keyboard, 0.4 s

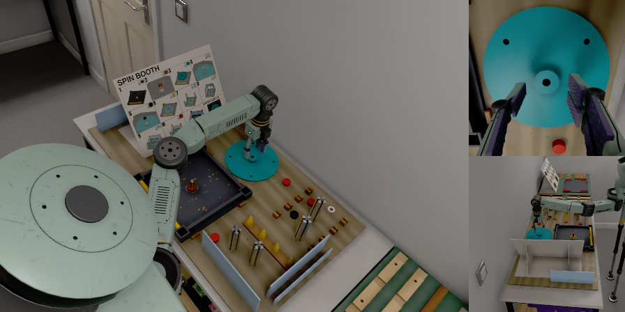R 164 954 900, 0 100 0, 76 0 65, 57. Base. Camera 1023, 7 74 67, 100 -9 0

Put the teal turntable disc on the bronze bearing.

> f25 s1
